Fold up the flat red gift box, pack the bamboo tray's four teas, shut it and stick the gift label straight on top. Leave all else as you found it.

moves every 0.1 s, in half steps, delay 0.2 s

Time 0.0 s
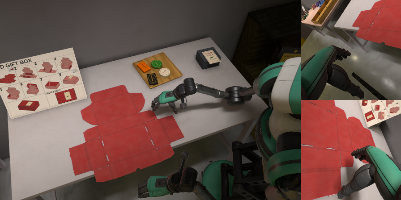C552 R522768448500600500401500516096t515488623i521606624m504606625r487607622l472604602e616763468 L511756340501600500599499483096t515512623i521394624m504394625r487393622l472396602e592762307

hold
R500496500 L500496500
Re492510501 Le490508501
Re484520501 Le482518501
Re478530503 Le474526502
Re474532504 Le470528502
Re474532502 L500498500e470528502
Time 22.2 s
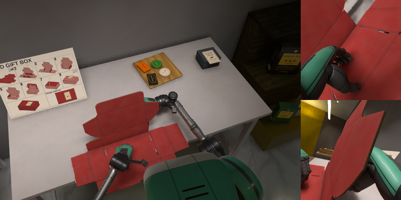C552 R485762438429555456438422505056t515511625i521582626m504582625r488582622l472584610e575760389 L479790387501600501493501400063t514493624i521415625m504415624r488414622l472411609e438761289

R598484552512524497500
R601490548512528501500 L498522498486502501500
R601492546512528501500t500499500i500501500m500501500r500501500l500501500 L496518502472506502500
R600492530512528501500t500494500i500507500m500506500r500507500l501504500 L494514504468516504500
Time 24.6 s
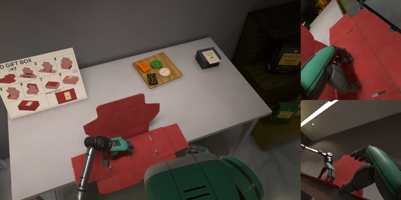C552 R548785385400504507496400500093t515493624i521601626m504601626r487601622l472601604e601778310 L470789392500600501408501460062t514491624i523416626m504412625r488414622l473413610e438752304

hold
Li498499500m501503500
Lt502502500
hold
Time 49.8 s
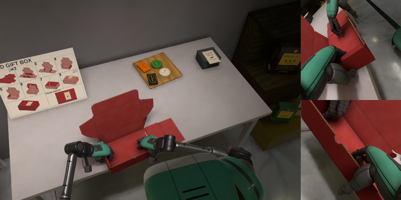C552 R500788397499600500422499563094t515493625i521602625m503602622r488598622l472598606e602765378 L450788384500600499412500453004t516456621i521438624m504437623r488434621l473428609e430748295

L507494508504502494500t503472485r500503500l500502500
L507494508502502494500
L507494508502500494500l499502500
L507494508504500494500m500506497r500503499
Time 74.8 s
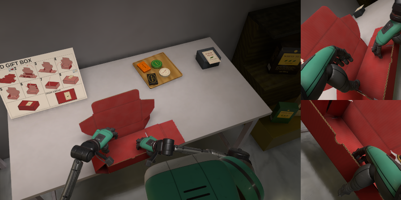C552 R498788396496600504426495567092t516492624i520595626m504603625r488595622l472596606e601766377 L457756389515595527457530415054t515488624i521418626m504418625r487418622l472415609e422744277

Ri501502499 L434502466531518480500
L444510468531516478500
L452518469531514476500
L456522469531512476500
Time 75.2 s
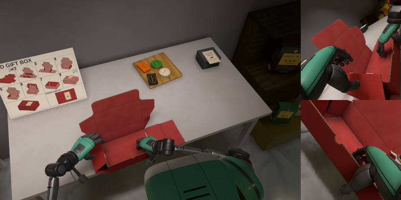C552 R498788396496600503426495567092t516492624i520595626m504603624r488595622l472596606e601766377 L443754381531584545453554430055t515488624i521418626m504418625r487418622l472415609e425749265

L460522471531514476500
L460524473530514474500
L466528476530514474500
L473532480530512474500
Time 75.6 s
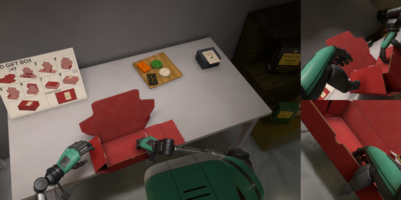C552 R498789396496600504426495567092t516492624i520595625m504603624r488595622l472596606e601766377 L435756375548565558459576449055t515488624i521418626m504418625r487418622l472415609e431759262

L485540487528512474500
L498550496528510472500
L510558505526508474500
L521562511523506477500
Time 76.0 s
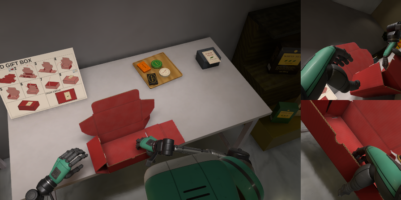C552 R498789397496600504426495567092t516492624i520595625m504603624r488595622l472596606e601766377 L431761370563541566471591470055t515488624i521418626m504418625r487418622l472415609e439767268

L531556516513504485500e540530537
L539548520506504494500e534524524
L540524529494508504500e509506519
L539500542485516515500
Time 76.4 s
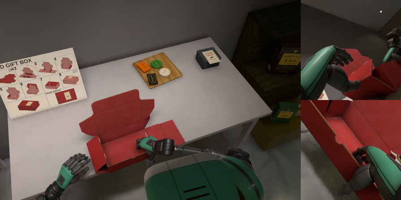C552 R498789397496600504426495567092t516492624i520595625m504603624r488595622l472596606e601766377 L436771372569522569484597484055t515488624i521418626m504418625r487418622l472415609e447773275

L535480546479520523500
L533480546476520528500
L535486544476516530500
L537496544478512529500
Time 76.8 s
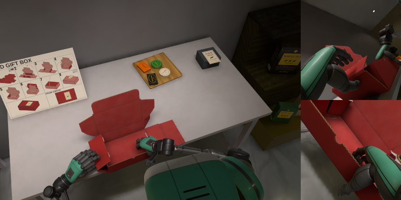C552 R498789397496600504426495567092t516492624i520595625m504603624r488595622l472596606e601766377 L445771378573537558471593478055t515489624i521418626m504418625r487418622l472415609e443769280

L528504530485506521500
L511504515493502508500
hold
Lt499499501
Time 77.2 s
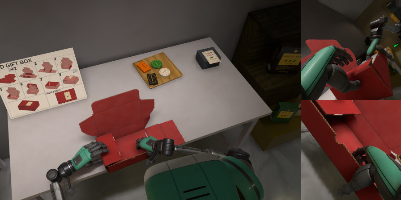C552 R498789397496600504426495567092t516492624i520595625m504603624r488595622l472596606e601766377 L451771384569556546453583469055t516489624i521418626m504418625r487418622l472415609e440766284

hold
hold
L503506510491500513500t499499500
R502532502 L507506514482502525500
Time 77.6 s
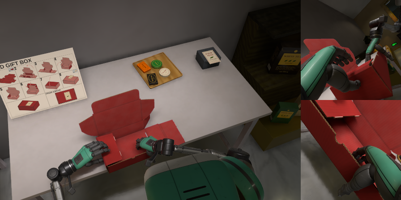C552 R498789397496600504426495567092t516492624i520595625m504603624r488595622l472596606e601766377 L451770384569556546453583469055t516488625i521418626m504418625r487418622l472415609e440766284

L507506518476502534500
L507508518476502534500t498500499e470466506
L507512516478502533500
L509514513478504533500
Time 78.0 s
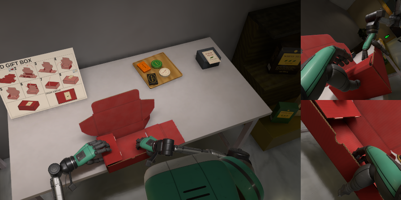C552 R498789397496600504426495567092t516492624i520595625m504603624r488595622l472596606e601766377 L452772385558573537439569460054t515488625i521418626m504418625r487418622l472415609e435760285

L509518513478504533500
L507520514478504531500t500499500i500503499m500503500r500503500l500503500
L505522510484506525500t501500500i500505499m500505500r500505500l500505500
L503522508487506519500i500505500m500505500r500505500l500505500
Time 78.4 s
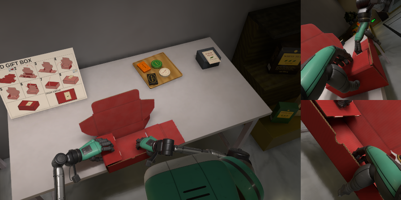C552 R498789397496600504426495567092t516492624i520595625m504603624r488595622l472596606e601766377 L454775387539589524424545453055t514488624i521418626m504419625r487418622l472415609e432754288

L498524506491506515500i500505500m500505500r500505500l500505500
L498526506491504515500i500504500m500499500r500505500l500506500
L498524506489504517500i500505500m500499500r500506500l500505500
L498524506487504519500t500499500i500499500m500501500r500505500l500504500
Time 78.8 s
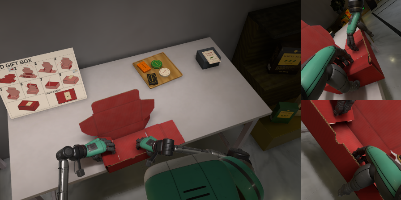C552 R498789397496600504426495567092t516492624i520595625m504603624r488595622l472596606e601766377 L454779387527595515417531453049t515488624i521425625m504424625r487424622l473422609e431752292

L497524508487506521500t501491500i500502500m500503500r500502500
L499524508487504521500m500504500r500501500l500502500
L496518506489504519500t500492500i500504500r500501500l500502500
L496514504491504517500t500494500i500504500m500504500l500504500
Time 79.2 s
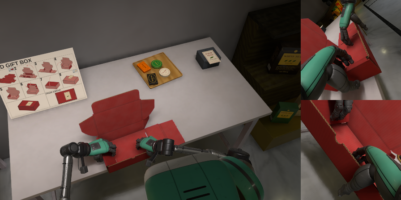C552 R498789397496600504426495567092t516492624i520595625m504603624r488595622l472596606e601766377 L453784387513599506412515454042t515484624i521427625m504425625r487429622l473427609e431750296

L494510504491502517500t500494499i500505499m500504499l500504500
L494510504491502515500t500494499i500505499m500505499r500502500l500505500
L492506505495504510500t500493499i500505499m500504499l500504500
L490504505496504506500t500494499i500505500m500504500
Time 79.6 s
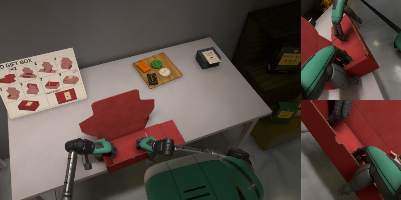C552 R498789397496600504426495567092t516492624i520595625m504603624r488595622l472596606e601766377 L453786387501600500410501456030t516476624i521432625m504430625r487430622l473431609e431747299

L490504503498502502500t500493499i500506500m500503500r500502500l500502500
L490502501500500498500t500493499i500507499m500504500l500502500
L492502503502500496500t499492498i500508498m500504499r500502499l500503500
L494500502502500494500t500492498i499509498m500505499r500502499l500504500
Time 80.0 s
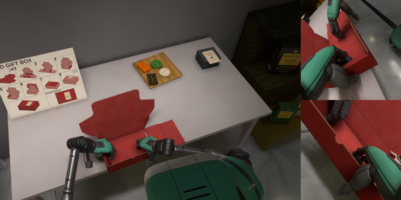C552 R498789397496600504426495567092t516492624i520595625m504603624r488595622l472596606e601766377 L451786387497600498410496457020t516470623i521436625m504434624r487432622l473435609e431747299

L496500504502500494500t500492498i499508498m500505499
L498500504502500496500t500490498i500507498l500503500
L498500504502500496500t500489497i500507498m500503500l500503500
L498500504502500496500t500487496i500508498m500504500
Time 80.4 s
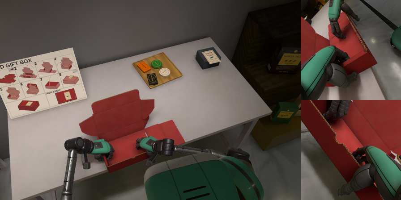C552 R498789397496600504426495567092t516492624i520595625m504603624r488595622l472596606e601766377 L451786387500600499410500457010t516466622i520441624m504440624r487434621l473439609e431747298

L498500504502500496500t500486495i499509497m500505499r500501500l500503500
L498500504502502496500t500484495i499510497m500505499
L498500504502502496500t501483494i500509497l500503500
L500500506502500496500t501482494i500509497m501504499r500501500l500501500
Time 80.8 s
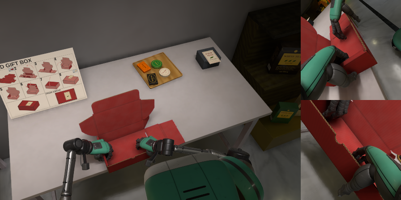C552 R498789397496600504426495567092t516492624i520595625m504603624r488595622l472596606e601766377 L450786386503600501410503457006t516464622i520444624m504443624r487435621l473442609e431748298

L498500506502500496500t501480492i500511496m501505498l500502499
L498500504502500494500t501479492i499512496m500506498r500502500
Lt501478491i499513495m500507497l501502499
L498500504502500496500t502476490i499513495m500507497
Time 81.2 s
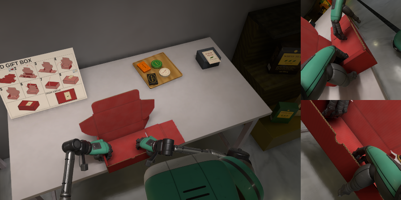C552 R498789397496600504426495567092t516492624i520595625m504603624r488595622l472596606e601766377 L450786387505600502409506458004t516464623i521445624m504444624r487436621l472443609e431748297

Lt502475489i499514494m501508497r501502500
L498500504500498498500t502474489i499515494
Lt502473488r500502500
Lt502472487i498516493m500509496r500502500
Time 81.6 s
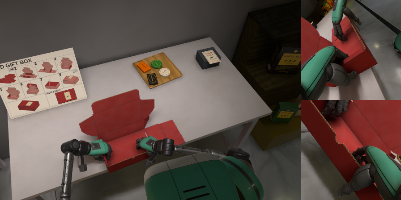C552 R498789397496600504426495567092t516492624i520595625m504603624r488595622l472596606e601766377 L450786387508600503410508458004t516464623i521446625m504444625r488439621l473442609e431749297

Lt502471486m500509495r500502499
L500502506497500508500t503470485i499517492r500502499
L503504508493500514500
L503506508491500519500t504468485i500518492m501510495
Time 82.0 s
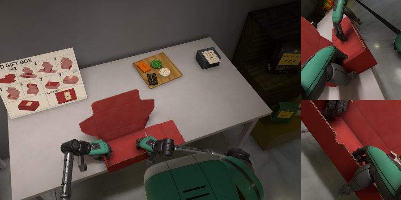C552 R498789397496600504426495567092t516492624i520595625m504603624r488595622l472596606e601766377 L450786386508600503410508458003t515464623i518446625m504445625r488441620l472442609e431748297

L504506504491500519500t501475489i496513494m500507496l500501500
L502508502493500512500t500491497i497504498m500502499l499500500
Lt500500499i500499500m500499500r500499500l499498500
R502532502 Lt500500499i501498500m500498500r500498500l500497500
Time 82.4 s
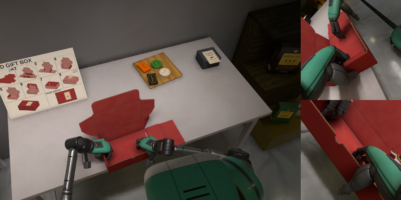C552 R498789397496600504426495567092t516492624i520595625m504603624r488595622l472596606e601766377 L451786387495600498410494458004t516465624i523446625m504445624r488442620l473444609e431746300

Lt500500499i501497500m500497500r500497500l500497500
Lt500501500i501497500m500497500r500497500l500497500
Lt500504500i500492500m500493500r500494501l500493500
Lt500511501i499488501m500489501r500489501l499488500
